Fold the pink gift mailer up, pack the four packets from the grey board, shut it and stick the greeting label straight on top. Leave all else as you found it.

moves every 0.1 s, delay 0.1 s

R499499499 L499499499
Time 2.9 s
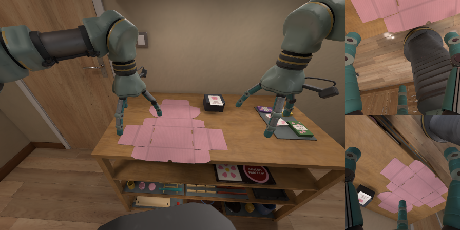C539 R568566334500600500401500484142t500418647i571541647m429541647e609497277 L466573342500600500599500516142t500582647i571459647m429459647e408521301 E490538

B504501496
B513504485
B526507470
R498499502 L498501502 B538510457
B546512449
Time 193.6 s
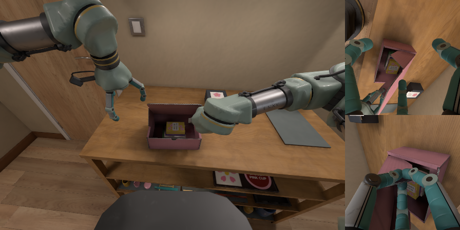C543 R525599348502575566446556438000t500493646i506502646m491505646e593539313 L458569343497598520423485562109t500563646i555469647m446468647e394524305 E501542

L569484494484489497500
L573493495487491497500
L573503495491494498500
L567511496
L558514497
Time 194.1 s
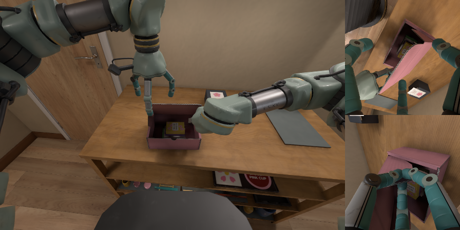C543 R525599348502575566446556437000t500493646i506502646m491505646e592539313 L484566341499600500415499552109t500563646i555469646m446468647e418520315 E501542

L542512497
L524507498
hold
hold
R499499500500500500500
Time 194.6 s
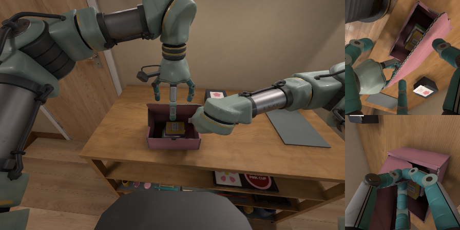C543 R525599348501575566446556437000t500493646i506502646m491505646e592539313 L498570340500600500415500552109t500563646i555469646m446468647e432523320 E501542

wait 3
R499500499t500506497i492496495m508495495
Rt500499500i499500500m501500500
Rt500498500i501501500m499501500
Rt500498500i502502500m498501500
Rt500497500i503503500m497502500
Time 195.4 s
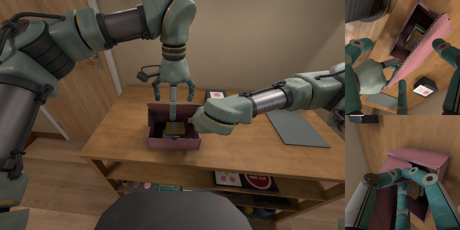C543 R525599348501575566446556437004t500491646i507502647m490506647e592539313 L498570340500600500415500552109t500563646i555469646m446468647e432523320 E501542

Rt500492500i508506500m493504500
Rt500491500i509507500m494504500
Ri509507500m497502500
Rt500497500i505505500
Rt500501500i501501500
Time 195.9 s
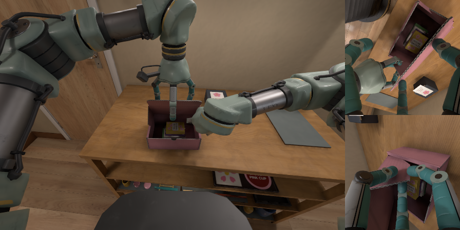C543 R525599348501575566446556437022t500481646i517509646m484509646e592540313 L498570340500600500415500552110t500563646i555469646m445468647e432523319 E501542

R499494495t500501500i498499500
R498485488
R500479482
R504477480 Lm500500499
R516482483
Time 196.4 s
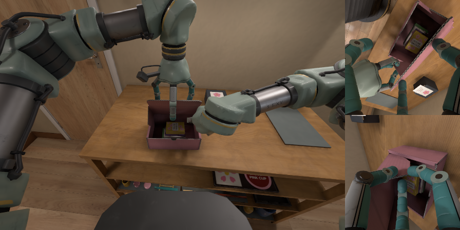C543 R525596345501575566446556437021t500482646i516509646m484509646e592537313 L498570340500600500415500552110t500563646i555469646m445468647e432523319 E501542

R530487489
R545493496499499500500t500491500i508504500m492505500
R558496504499497500500t500482500i515509500m485509500e566511455
R558498517496493500500t500475500i521512500m479512500
R547501532493487500500t500473500i524514500m476514500
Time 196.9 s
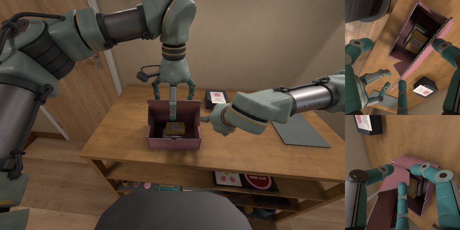C543 R539592342500576565447555436042t500470647i524514646m476514646e605536304 L498570340500600500415500552110t500563646i555469646m445468646e432523319 E501542

R533503545489481500500t500473500i525514500m475514500
R522505554488478500500t500473500i525515500m475515500
R517504557488477500500t500473500i525515500m475515500
R515504557488477500500t500477500i522512500m479512500
R512505557488477501500m486508499
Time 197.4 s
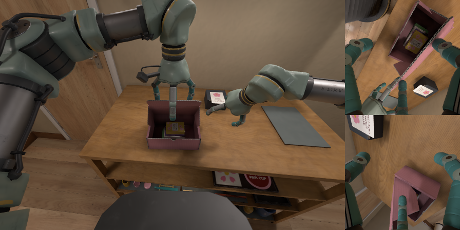C543 R552594361486585551466544417127t500428647i561536647m439536648e619542292 L498570340500600500415500552110t500563646i555469646m445469646e432523320 E501542

R506507558488477501500
R493511558489478501500i501501500 L499502494
R477514556490480500500 L498509486
R459517549492484500500 L497517477m500500501
R445519540494488500500 L496524471
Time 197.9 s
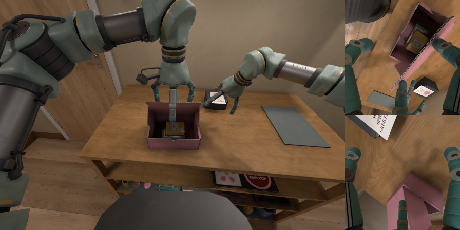C543 R550599383472591530492529405142t500418647i571541647m429541647e608545304 L498571338500600500415500552110t500563646i555469646m445469646e431524320 E501542

R437520530497493500500 L496528469m501500501
R435519521498495500500 L497530469t500500501m502500501
R438517513 L498532470
R444513504 L499534473m504501500
R450510496500499500500 L499536476m504501500
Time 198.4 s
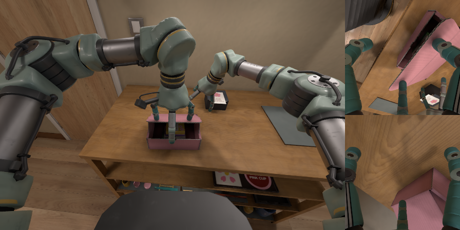C543 R527607394469593522502524403142t500418647i571541647m429541647e582549319 L497583327500600500415500552111t500563647i555469646m443468647e428532322 E501542

R454507490 L499538479m504501500
R457507487 L499538481t500500499
R459506486 L499537484
R467505488 L499529487
R479502492 L500518492m503500501
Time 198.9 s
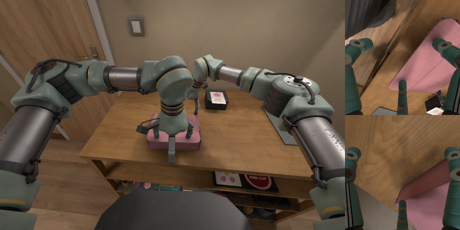C543 R509611390469593522502524403142t500418647i571541647m429541647e572551322 L497598320500600500415500552110t500563646i555469646m445469646e428543324 E501542

hold
hold
R500499498
Lm502500500
R500499498
R502501494500502500500
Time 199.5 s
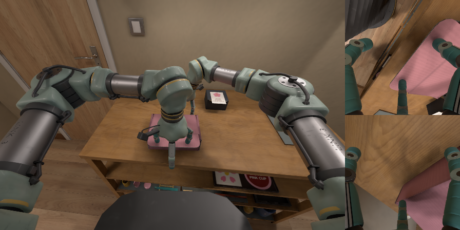C543 R505611389469593522502524403142t500418647i571541647m429541647e569552323 L497601318500600500415500552109t500563646i555469646m446469647e428547324 E501542

R504504490 L499501498
R505509490500503500500 L499509495
R504512493 L499520492500501500500
R501510496 L499531492500502500500m501500499
L498536494
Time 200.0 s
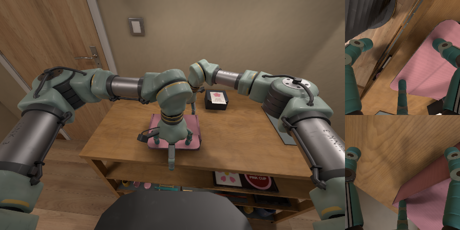C543 R506614387470593523500524403142t500418647i571541647m429541647e572553322 L497603318500600500415500552109t500563646i555469646m447469647e428548325 E501542

R499504498m502500501 L498539496m500500499
Rm503500501 L498539498
L499538497m500500501
Rm504500502 L499537497t500499501
Rm505501502 L500535498
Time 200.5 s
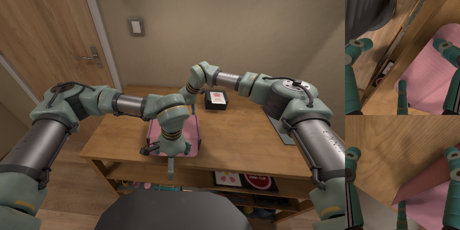C543 R507615387469592522499523403142t500418647i571541647m426541646e573554322 L497618316500600500415500553110t500564646i555469646m446469646e427558325 E501542

L499531499m500500501
R499502499501500498500m506501502 L500522499
L499510500m498500500
Rm506501502 L500494502500500500500
Rm507501502 L500480505m497502499
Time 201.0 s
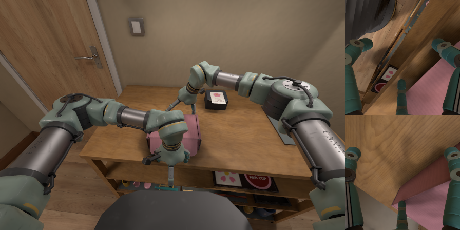C543 R507615387469592522499523403142t500418647i571541647m427541646e573554322 L497629315500600500416500554109t500562647i555469646m447467647e427566325 E501542

L500469508
R499503498 L500463512m496502499
Rm508501502 L501460516t500502499
L501460521m496502500
Ri500502499m509502501 L501463526t500503499m495503500
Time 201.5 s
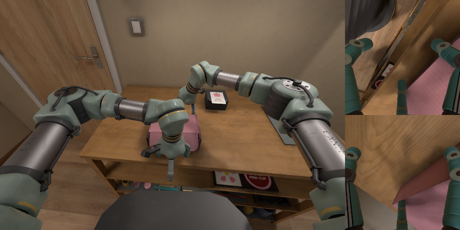C543 R507614388468592523499524403142t500418647i571540647m427540646e573554322 L497620318500600500416500554108t500561647i555469646m447468647e427560325 E501542

Rm509503502 L501468531
L501475535
Rm510504503 L501482538t500502500m495502499
Ri501503499m510505503 L501489537
Rm511505503 L501494534
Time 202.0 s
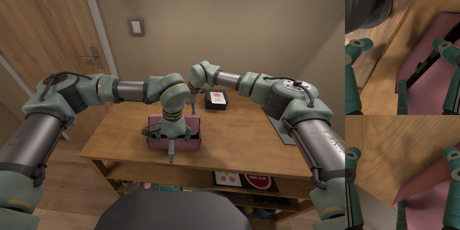C543 R506614388467592522499523403142t500418647i570540647m427539646e573554322 L497609329500600499416500554110t500564646i555469646m446469647e427551325 E501542

L501496524t500499500m496501499
Ri501502499m511506502 L500497511
Rm512506502 L499496493m496500499
Rm512507502 L499496477
Ri501501500 L498494463
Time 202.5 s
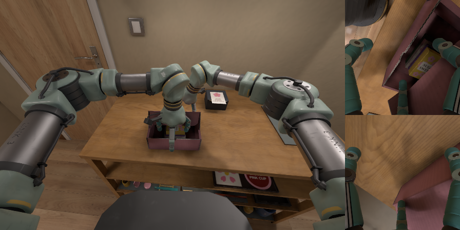C543 R506614388468592522498523403142t500418647i571542646m428539646e573554322 L497608338500600500416500554110t500564646i555469646m445470646e429549325 E501542

Rm512508502 L498492454m497499500
Ri500499500 L497487452500501500500
Ri499498501m508506501 L496481454500504500500m500500501
L496465466500509500500m502500500
Rm507506501 L495449479499515500500m503500500
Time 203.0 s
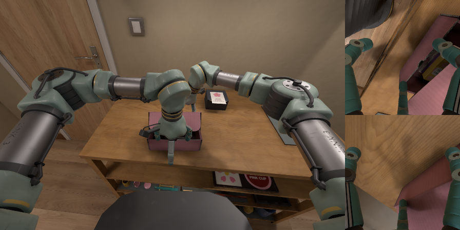C543 R506614387468592523498523403142t500418647i571542646m431541647e573554322 L497604322500600500416500555112t500563646i555469646m442468646e427548325 E501542

L494437490499519500500m503500500
L494435496499521500500
Rm506506500 L496444504500522500500
L498456511500523500500
L500472521500523500500
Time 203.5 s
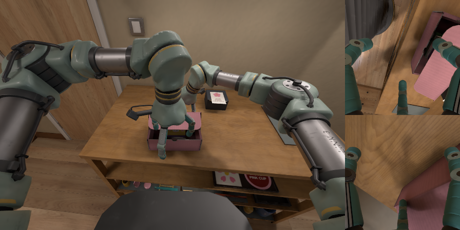C543 R506614387469592523498523403142t500418647i571541647m431541647e573554322 L495583317500600500432500573110t500563646i555469646m445468646e425532321 E501542

Rm505506500 L501485528500524500500
L502494533500524500500
L503498535500524500500
L503500535500524500500
Rm505505501 L503500535501525500500
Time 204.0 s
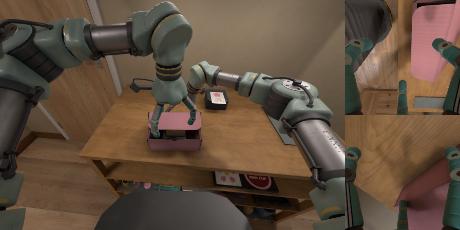C543 R506615387469592523498523403142t500418647i571541647m430541647e573554322 L495576328500600500458500591110t500563646i555469646m445468646e426525319 E501542

L503500536501525500500
L503499536501524500500
Rm504505500 L503499535501523500500
L502500531501522500500
Rm504504500 L501500522501516500500
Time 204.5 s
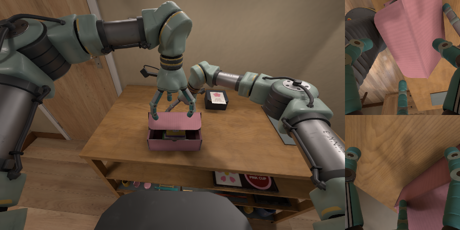C543 R507615387469592523498523403142t500418647i571541647m430542647e573554322 L497576342500600500490500600110t500563646i555469646m445468646e431523319 E501542

hold
hold
hold
hold
R499503500500501499500m504504500 L500510498496499500500
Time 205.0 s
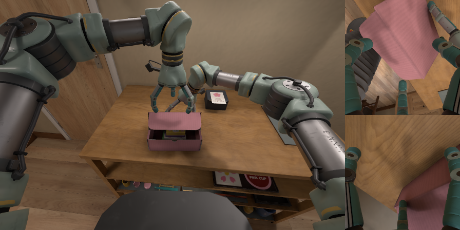C543 R507615387469592523498523403142t500418647i571541647m430541647e573554322 L497576348500600500504500600110t500563646i555469646m445468646e433522319 E501542

R500505502499502499500 L501522497492498500500
R500508501499502500500 L501532497490498500500
R499511499499501499500m503502501 L501535497492498500500
R499510497m504499502 L500535498495499500500
L499533499
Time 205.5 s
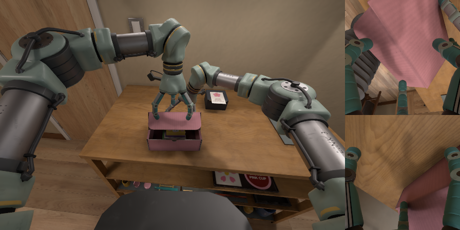C543 R507616388467592522496521402142t500418647i571541647m427545645e572555322 L498586347500600491502509600110t500563646i555469646m445468646e434528322 E501542

Rm507497503 L499530501
Rm508497504 L498526503
R497506498m509497504 L498524504502500500500
Rm510497504 L499522505504500500500
L499522503507500500500i499502501m501501501
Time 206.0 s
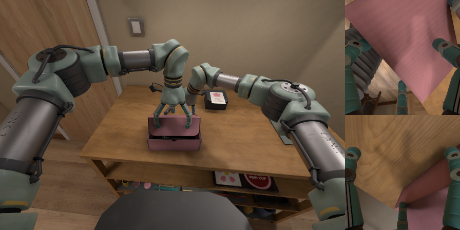C543 R507616388467592521496521402142t500418647i571541647m426543645e572556322 L498597348499599490502510599112t500563646i555467646m445467646e434536324 E501542

Rm511496505 L499522502510500499500i499503501m501502501
Rm512496505 L498521496514500499500i499504501
L498520492517500499500i499505501m501504501e486516501
Rm513497504 L498516488514500499500i499506500e487512500
Rm513497504 L499512486508500499500i499506500m502504500e493512501
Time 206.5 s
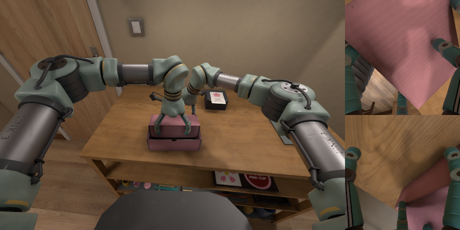C543 R507616388466592521496521402142t500418647i571541647m426542646e572556323 L498606348500600505502495600112t500563646i555467647m445467647e431541325 E501542

L499507486496500500500t500498500i498504500
Rm513496505 L499504487485500500500t500491501i492505501m508505500
Rm514496505 L499504491478501500500t500483501i485508500m514508500
Rm514495505 L499504493475501500500t500484502i488507501m511506501
L499504495480501500500t500485501i494505500m505504500
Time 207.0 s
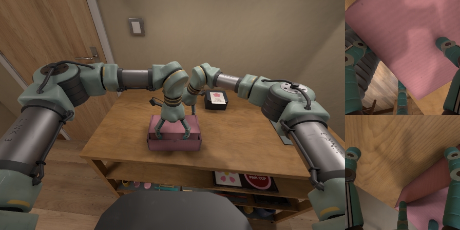C543 R507616388466592521496521402142t500418647i571541647m427543646e572556322 L498608344500600497502503600103t500568645i547470647m453471647e430544325 E501542

Rm515494505 Li499504500m500503500
Rm515494505 Lt500492501i505500500m495499500
Lt500504500i511494499m490494499
Rm516493505 Lt500507500
Lt500507500
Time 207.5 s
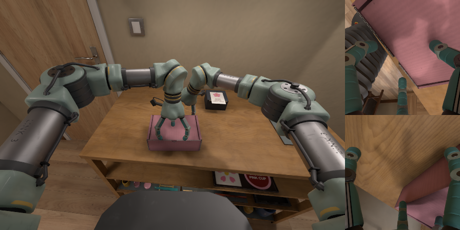C543 R507616388466592520496520402142t500418647i571541647m428542646e572556322 L497609343500599484502516599100t500559646i550471647m450471647e432546326 E501542

Lt500507500
Rm516493506 Lt500507500
Lm499500500
R501506502t500505500i495497500m513494503 L499500501
R505501507t500512500i489494500m513493501 L499495501t500506499
R513495513m512493501 L498487501t500497500i495503500m505503500
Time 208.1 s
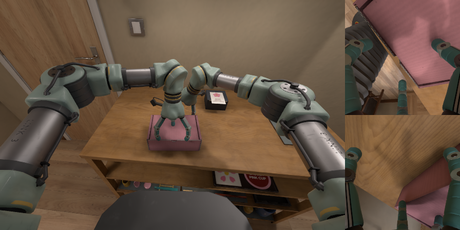C543 R507616388466592520496520402142t500421647i568539647m428541646e572556323 L498609343500599484502516599109t500562647i554469646m446469646e433546326 E501542

R529485515t500509499i491495499m514492502 L493476504t500487500i489506500m511506500
R541473511t500506499i491495499m510494500 L487467508500499500500i489506500m511506500
R554466507t500505500i491494500m510494500 L473467517502495497500t500490500i489506500m511506500
R561465504502501499500t500505500i490494500m510494500 L462473526504492495500i489506500m511506500
R564467502505502497500t500506500i489494500m510494500 L452483534506488492500t500497500i489506500m510506500
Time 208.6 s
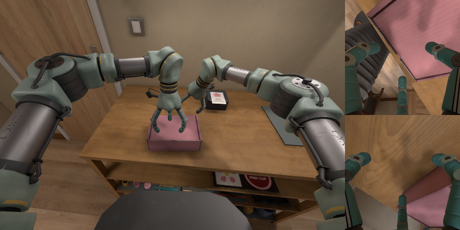C543 R520610392469593522497522403110t500434647i553531647m446531647e576552321 L493600346501599484500516599083t500551647i542475646m458475646e430540324 E501542

R562472498508504494500t500507500i490494500m510494500 L447492539507486491500t500496500i490506500m510506500
R556479493513506490500t500508500i490494500m510494500 L445497540507485490500t500490500i490506500m510506500
R548486488516508487500t500509500i490494500m510494500 L447499538507486490500t500488500i490506500m510506500
R539494485518508486500t500509500i490494500m510494500 L454499533507488492500t500488500i496502500m504503500
R531498484519508485500t500509500i489494500m511494500 L464499526506490494500t500488500i496502500m504502500
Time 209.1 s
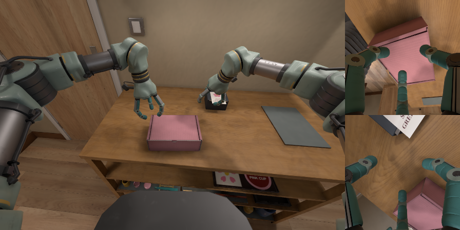C543 R544601392481591537493536407080t500446647i538522647m461523647e594545313 L473597361516599494484509598053t500540647i528484646m472484647e412541319 E501542

R527503485519508486500t500508500i489494500m511494500 L477499516t500498499i497502499m503502499
R525508487520508487500t500511500i489494500m511494500 L489499508502497498500t500495498i490506497m510506497
R525516492522507489500t500512500i495497500m509495500e516508490 Lt500498500i500501500m501500500
R524523497523506491500t500512500i495497500m505497500 Lt500492499i496503499m505503499
R522530503522503494500t500512500m503498500 Lt500499501i503498502m497498502
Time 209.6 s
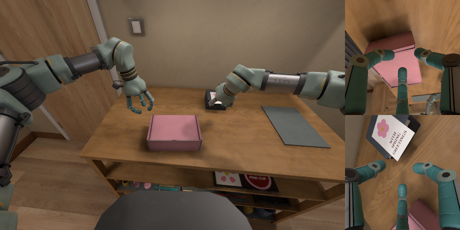C543 R555603388502579561493561421049t500461647i525515647m475514647e605543306 L466597368521598499477505597038t500531646i522487645m478487645e405543317 E501542

R518530506519502496500t500502499i497499499m503498499 Lt500499500i498501500m502501500
R511523506513500498500t500504498i492496497m508496497 Lt500495498i492504497m507504497
Rt500505500i499500500m501500500 Lt500499501i502499501m498499501
Rt500505499i497498499m503498499 Lt500500501m496498501
Rt500508498i493495497m507496497 L499499498
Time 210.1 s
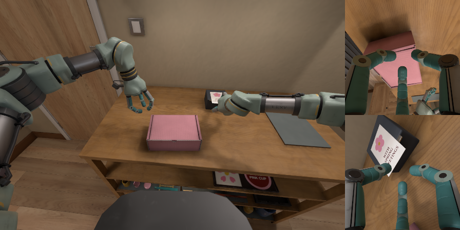C543 R561612390507565576494576436034t500471646i520512645m480512646e609552303 L466597368521598500477505597032t500526646i520489645m480489645e404543317 E501542

Rt500502501i502501501m497501501
Rt500502500i498499500m502499500
Rt500498502i506504503m494504503
Rm496502501
Rt500499501i504502501
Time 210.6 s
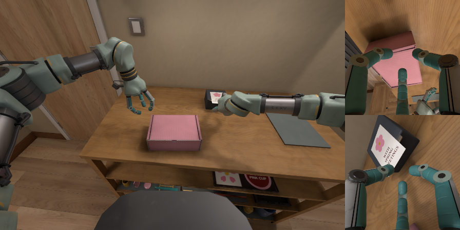C543 R561613390507564576494576436031t500475646i519511646m481511646e610552303 L466597368521598500477505597039t500528647i524486647m476486646e404543317 E501542

hold
hold
R500501509
R501504518
R502505525500501500500
R503505525
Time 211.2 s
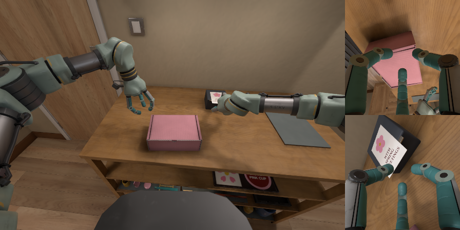C543 R561613393507564576494576436036t500474647i522513647m477513646e608553304 L466597368521598500477505597039t500528647i524486647m476486646e404543317 E501542

R502503522 L500499499
R502502519
R501499513501500500500
Re494502505
hold
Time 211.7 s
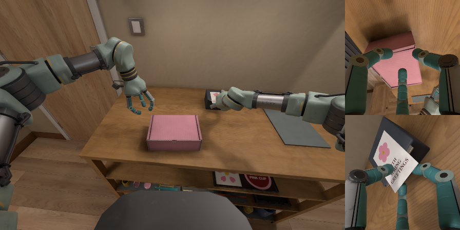C543 R562615402507565576494576436036t500474647i522513647m477513646e604556308 L466597367521598500477505597039t500528647i524486647m476486646e404543317 E501542

R500499499t500505500i496498500m503498500
Rm504498500
Rt500506500i496498500m504498500
Rt500506500i496497500m504498500
Rt500505500i496497500m504498500
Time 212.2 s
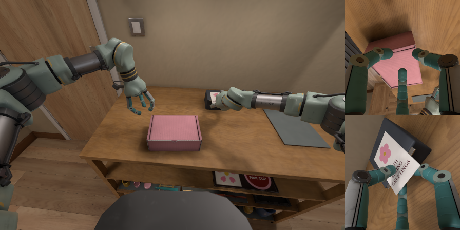C543 R562615402507564576494577436028t500479647i519511647m480511647e604556308 L466597367521598500477505597039t500528647i524486647m476486646e404544317 E501542

Rt500506500i496497500m504498500
Rt500506500i495498500m504498500
Rt500505500i495498500m504498500
Rt500506500i495498500m504497500
Rt500504500i495497500m504497500
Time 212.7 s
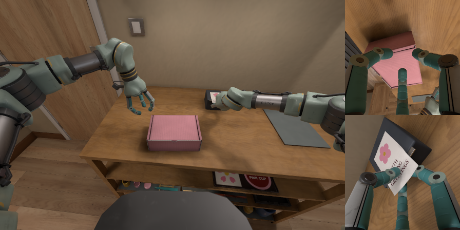C543 R562615402507564576494577436014t500487647i513508647m486508647e604556308 L466597368521598500477505597039t500528647i524486647m476486646e404544317 E501542

Rt500500499i499499500m505497500
Rt500504497i496497497m504498497
Rt500509495i491494494m509495494
Rt500513494i487492492m511493492
hold
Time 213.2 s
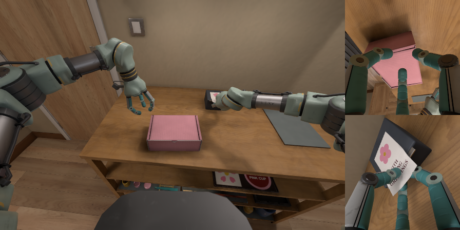C543 R562615403507564576494577436006t500489646i509506646m491506645e604556308 L466597368521598500477505597039t500528647i524486647m476486646e404544317 E501542

Rt500507497i495496497m504497498
Rt500506498i498498499m501498500
Rm501498499
hold
hold
